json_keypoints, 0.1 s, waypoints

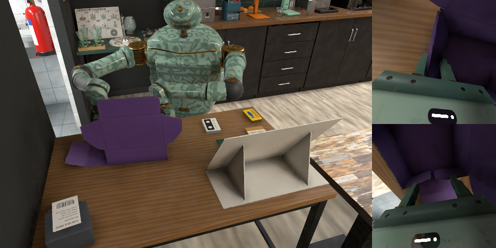R 578 -249 91, 3 0 -100, 95 30 2, 78. L 506 -32 52, 30 7 -95, 28 -96 2, 32. Base. Camera 1403 230 739, -82 -15 -55, -17 99 -1
{"right": {"points": [575.0, -249.3, 210.9, 531.2, -264.0, 89.7, 625.0, -234.7, 92.1]}, "left": {"points": [469.8, -40.1, 166.2, 513.3, -56.6, 52.6, 498.5, -6.9, 51.6]}, "base": [0.0, 0.0, 0.000]}

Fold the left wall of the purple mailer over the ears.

{"right": {"points": [578.5, -249.2, 199.2, 531.9, -264.2, 78.9, 626.6, -234.7, 79.4]}, "left": {"points": [470.5, -34.4, 153.2, 513.0, -45.7, 39.5, 500.8, -4.6, 39.0]}, "base": [-0.5, -0.4, -0.001]}
